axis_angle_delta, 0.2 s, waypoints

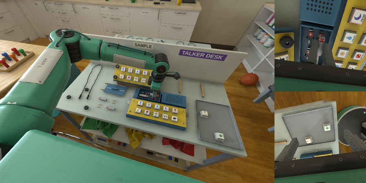R 440 -373 212, -1 0 -100, -100 0 1, 110. L 551 27 65, 0 0 -100, -100 -1 0, 13. Base. Camera 130 18 567, 63 17 -76, 26 -97 0

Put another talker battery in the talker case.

right position: 0.0 0.0 0.0; rotation: -0.99 0.09 -0.13 0.1
left position: 0.0 0.1 -1.4; rotation: 0.11 0.11 -0.99 0.5; gripper: 0.8
base: 0.0 0.0 0.0
